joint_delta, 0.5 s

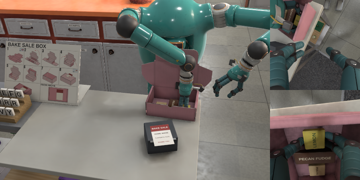R joints 130 35 -111 102 101 -56 104, 445 -1 780, 1 -1 -100, 96 -29 2, 46, tips 0 -33 145, 12 30 147, -12 30 146. L joints 108 72 -78 98 119 -72 -37, 510 152 895, -12 -40 -91, -16 91 -38, 52, tips 0 35 146, 12 -33 147, -12 -34 146. Torso joints 389. Base. Camera 1506 -226 1600, -83 0 -55, 3 100 -5

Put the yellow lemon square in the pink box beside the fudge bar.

R512511511507513486495509t500495500i500505500m500505500 L500500500500500500500501i500500500m500500500 B500500500
